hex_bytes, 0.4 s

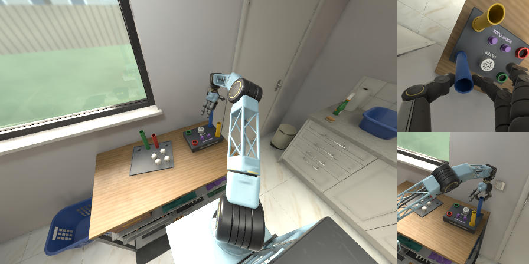R 119 676 994, -5 100 -3, -63 -5 -77, 28, tips 0 -25 174, 30 95 176, 0 25 177, -30 97 176. Base. Camera 939, 0 69 72, 100 0 0

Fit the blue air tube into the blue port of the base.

7FB80C703800800800EA0800800800800800800800800800800800800800800800
